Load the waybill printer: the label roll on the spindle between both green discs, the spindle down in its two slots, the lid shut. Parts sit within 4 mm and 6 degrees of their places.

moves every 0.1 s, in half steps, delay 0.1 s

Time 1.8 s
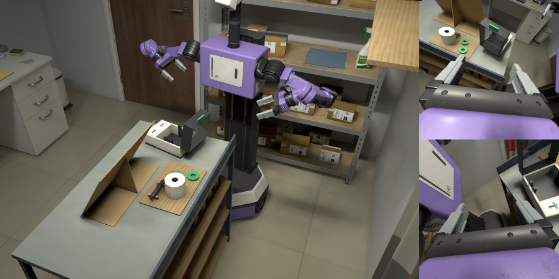C537 R458733704574551457441520422094e426746800 L552724607412545511510496599094e644740660

hold
E508497
E527490
E557480
E589468
E619457
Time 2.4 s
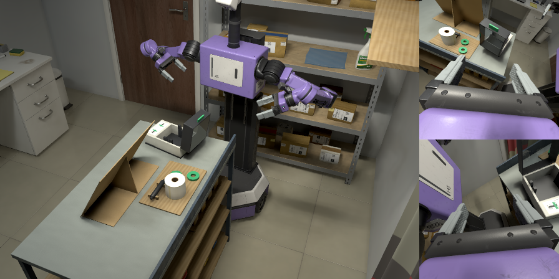C537 R458733704574551457441520422094e426746800 L552724607412545511510496599094e644740660

E643448
E658443
E664441
E659443
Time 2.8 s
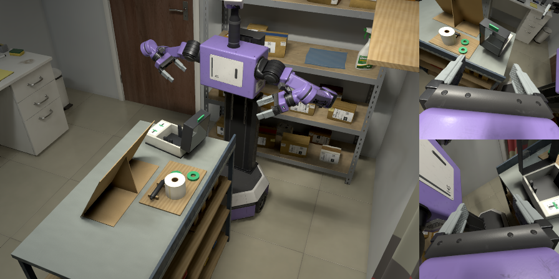C537 R458733704574551457441520422094e426746800 L552724606412545511510496599094e644740660

E646447
E623455
E593466
E558479
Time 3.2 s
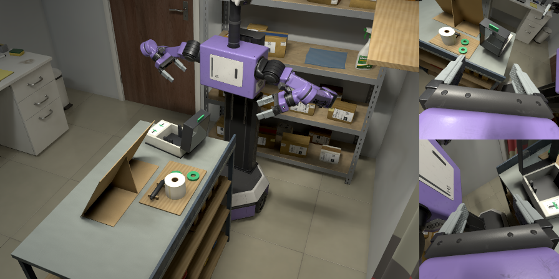C537 R458733704574551457441520422094e426746800 L552724606412545511510496599094e644740660

hold
hold
hold
hold
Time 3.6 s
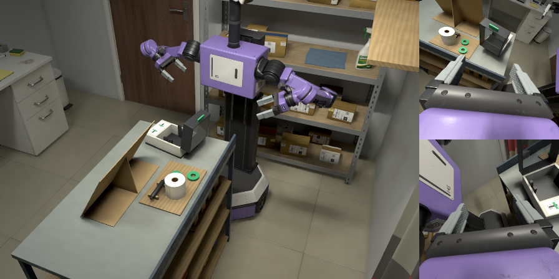C537 R458733704574551457441520422094e426746800 L552724607412545511510496599094e644740660

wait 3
R500492500e500492500 L500492500e500492500
R500476500e500476500 L500476500e500476500
R500458500e500458500 L500458500e500458500
R500446500e499448499 L500446500e500446500
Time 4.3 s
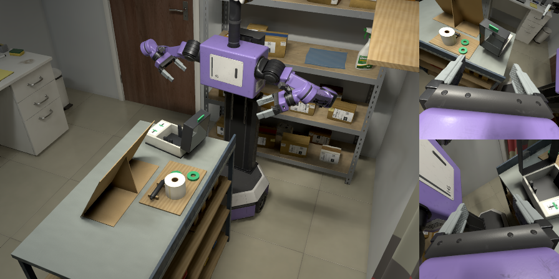C537 R458731703574551457441520422094e426745800 L552723606412545511510496599094e644738660

R500444500e500444500 L500442500e500444500
R500450500e501448501 L500450500e500448500
R500466500e503464503 L500466500e500464500
hold
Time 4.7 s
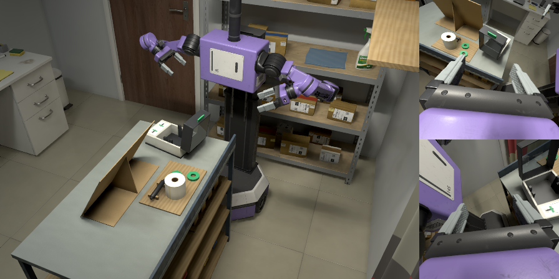C537 R458722703574551457441520422094e426736800 L552713606412545511510496599094e644729660

hold
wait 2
R499500499501502501500
R490504493507506504500
R475512483519516509500
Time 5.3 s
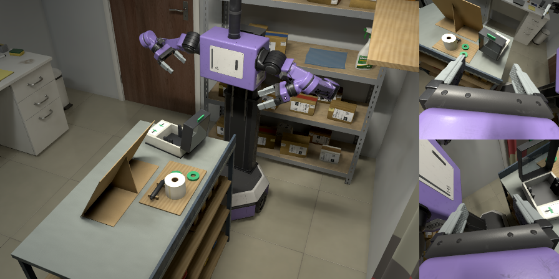C537 R458720703574551456440520422094e426733800 L552711606412545511510496599094e644727660

R455520469532528516500
R433524454543544521500
R416522441548556528500
R402514429548568534500
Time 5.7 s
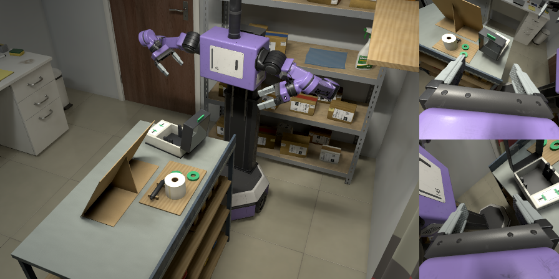C537 R452723699564563456429526435094e421727798 L552711607412545511510496599094e644727660

R396500415541578538500
R399484403531584540500
R407466395517584538500
R422452390504580534500e465394408
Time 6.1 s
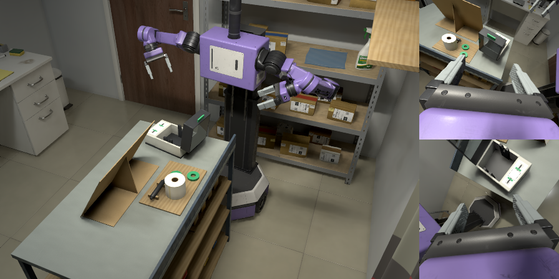C537 R435724686530585456405522477094e411710787 L552711607412545511510496599094e644727660

R442444392493572531500e475410409
R462442400484560526500e485426410
R480446413481546521500
R489456432482534513500
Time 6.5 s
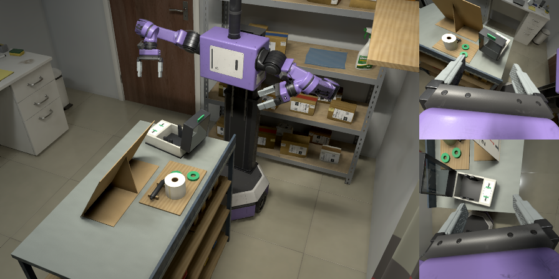C537 R424716668494587451402504519094e406694772 L552711606412545511510496599094e644727660

R496470458488520508500
R498484479492510503500
hold
hold
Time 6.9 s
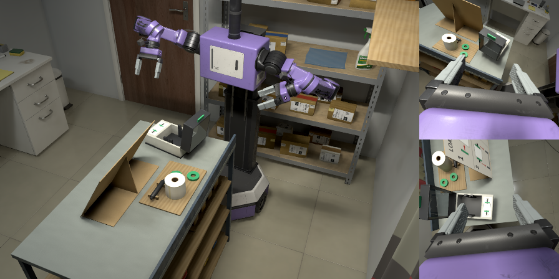C537 R423710659481582447406500534094e405688765 L552711606412545511510496599094e644727660

hold
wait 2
L500500500500500497500
L500502494501498493500
L500504489502494486500
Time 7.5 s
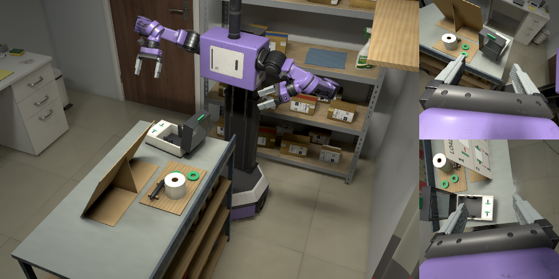C537 R423710659481582446406501534094e405688765 L552711606412546511510496599094e644727660

L499506483503490479500
L498506476506486470500
L495504470507484463500
L490502466507480457500
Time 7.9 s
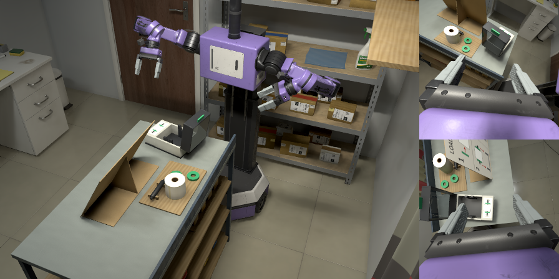C537 R423710659481582446406501534094e405688765 L552712604417555508505493600094e644722657

L483500462502476453500
L472496460501474449500
L460492458498472449500e457394444
L446490461495470449500
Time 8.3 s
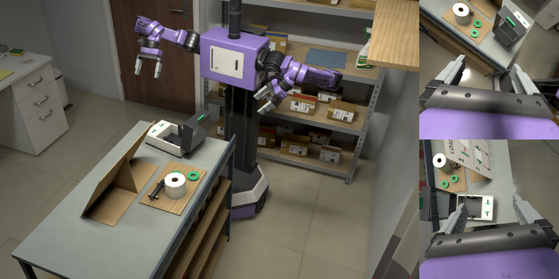C537 R423710659481582446406501534094e405688765 L550712598433575500490491599094e641707650

L426490465493468452500
L407488471487468455500e404406433
L389488482483468460500e386416432
L371492495480472465500e372430435
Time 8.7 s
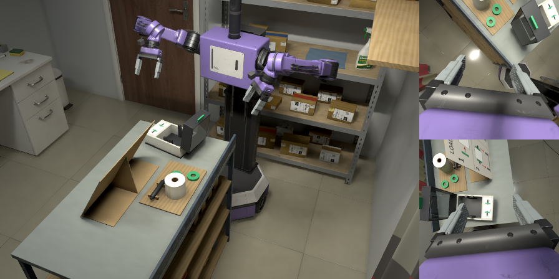C537 R423710659481582446406500534094e405688765 L539711591459590488471499596094e629689640

L355498510479474472500e358442442
L342506526479478481500e351456449
L333512544481480488500e346472458
L331518562483482495500e345488468
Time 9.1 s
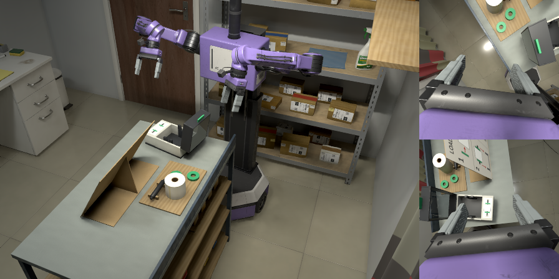C537 R423710659481582446406501534094e405688765 L516710592479594473458516589094e606678629

L334524576483486501500e348500479
L342528588486488506500e355512488
L352530598490492510500e365520498
L368530604495492512500e377524506
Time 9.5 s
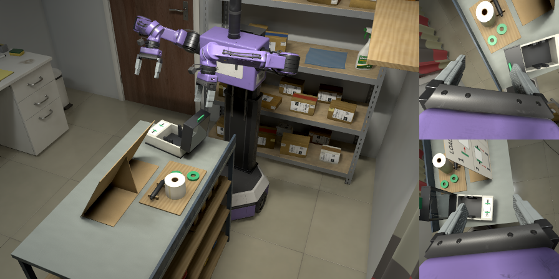C537 R423710659481582446406501534094e405687765 L488714603485591463450525583094e580676625

L386530602496494513500e391528511
L403526596499494513500e409528513
L421524585500496511500e424528514
L439518572502498510500e441522514
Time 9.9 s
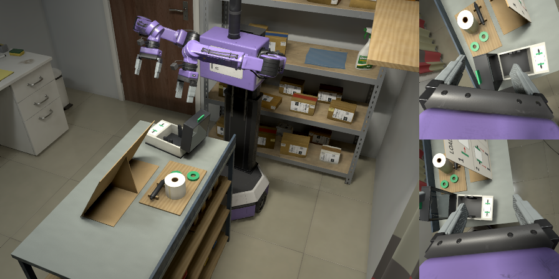C537 R423710659481582446406501534094e405688765 L468719620481589459445524580094e560680627

L457512555502498510500e457518512
L473508535
L487504517
hold
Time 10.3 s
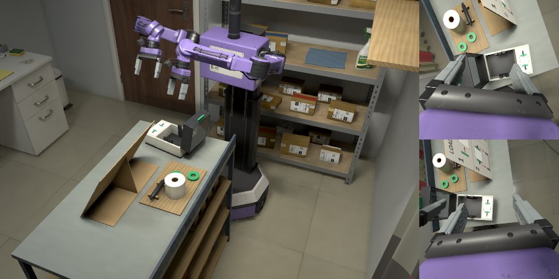C537 R423710659481582446406501534094e405688765 L459721630477589460442521579094e552683629

hold
hold
E495502
E478507
E450515
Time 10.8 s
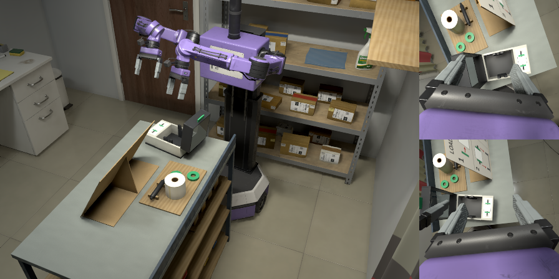C537 R423710659481582446406501534094e405688765 L458721631476588460442520579094e551684629

E417524
E386533
E361540
E344546
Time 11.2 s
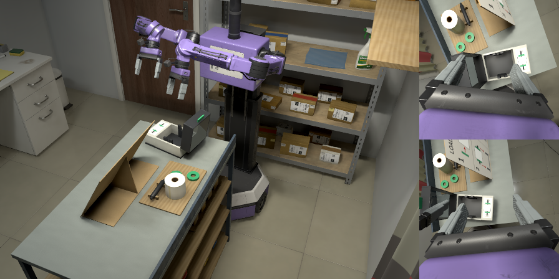C537 R423710659481582446406501534094e405688765 L458721631476588460442520579094e551684629

E336548
E338548
E349544
E369538
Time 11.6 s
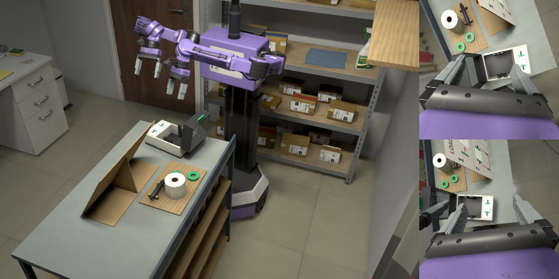C537 R423710659481582446406501534094e405688765 L458721631476588460442520579094e551684629

E397530
E431520
hold
hold
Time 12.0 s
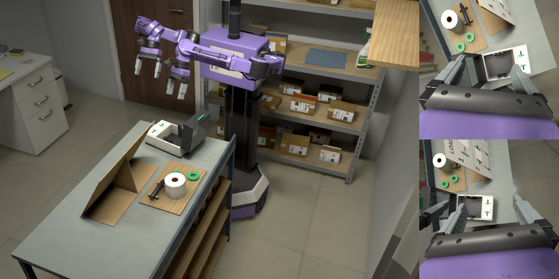C537 R423710659481582446406501534094e405688765 L458721631476588460442520579094e551684629

hold
hold
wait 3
B500500501
B500500505
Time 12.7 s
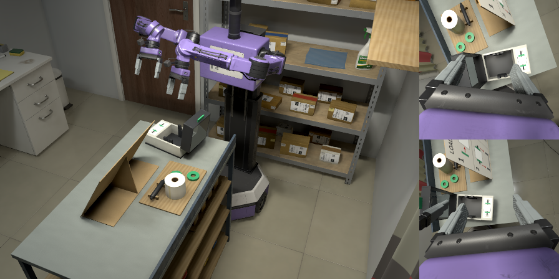C537 R423710659481582446406501534094e405688765 L458721631476588460442520579094e551684629

B500500511
B500500518
B500500524
R503500497 B500500530
